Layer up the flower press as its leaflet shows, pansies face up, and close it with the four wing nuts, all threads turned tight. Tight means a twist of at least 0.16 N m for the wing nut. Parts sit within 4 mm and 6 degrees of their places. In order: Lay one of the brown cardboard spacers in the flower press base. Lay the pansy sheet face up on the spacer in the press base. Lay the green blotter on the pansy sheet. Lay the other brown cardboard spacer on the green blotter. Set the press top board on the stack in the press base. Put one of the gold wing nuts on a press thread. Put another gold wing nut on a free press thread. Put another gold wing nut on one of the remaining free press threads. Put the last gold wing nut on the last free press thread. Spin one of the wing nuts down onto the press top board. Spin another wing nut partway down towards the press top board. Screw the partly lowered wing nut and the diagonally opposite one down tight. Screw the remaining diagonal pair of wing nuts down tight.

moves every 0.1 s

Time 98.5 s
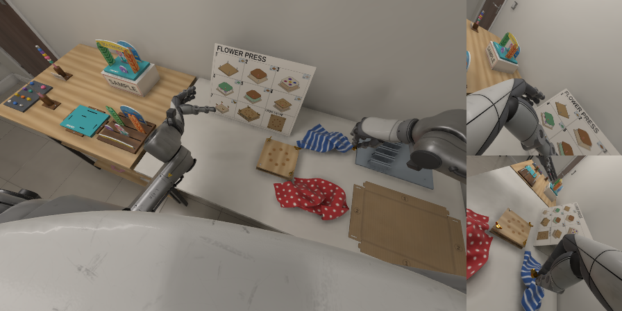C561 R598634336517597520421501562000t517540635i518554635m507547572r489545564e650570233 L471620373576523560563490423104t509510633i525388635m506387635r489387631e408638252

R420495501501494501500
R420499501500494501500
R421504501500493501500
R422510501500492501500t502509497i500499499r500501499
R424518500500492500500
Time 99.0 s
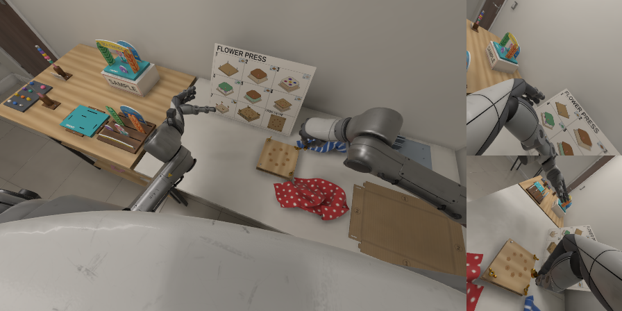C561 R561636337514597522415500553000t517540635i518555635m507547572r489545564e637594252 L471620373576523560564490423104t509510633i525388635m506387635r489387631e408638251

R427525500500492500500
R434535500501492500500
R443542499501492501500
R460544499500493501500
R476541499500495501500
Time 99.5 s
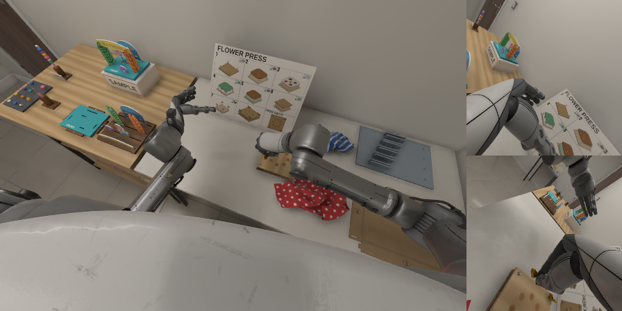C562 R528657338511597523408501540000t517541635i518555635m507547572r489545563e616614264 L471620372576523560564490423104t509510633i525388635m506387635r489387631e408638251

R490532499501497500500
R498521499501498500500
R501510499
hold
hold
hold
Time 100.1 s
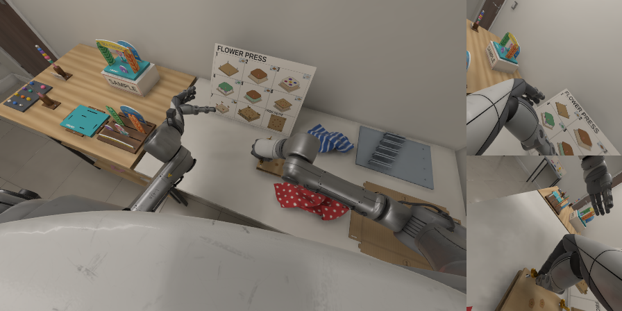C562 R526665338510597524407500538000t517541635i518555635m507547572r489545563e612618263 L471621372577523560563490423104t509510633i525388635m506387635r489387631e408638251

hold
hold
R501500498
hold
R501500499
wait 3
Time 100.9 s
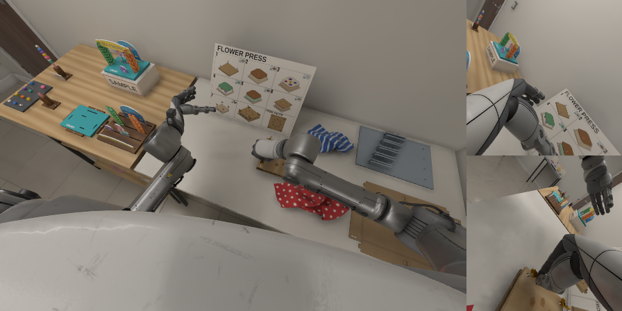C562 R527665337510597524407500538000t517541635i518555635m507547572r489545563e612618262 L471621372576523560563490423104t509510633i525388635m506387635r489387631e408638251

R500501499501500501500
R499503498502500501500
R499505498502500501500
R499505499502500501500
R500505499502500501500
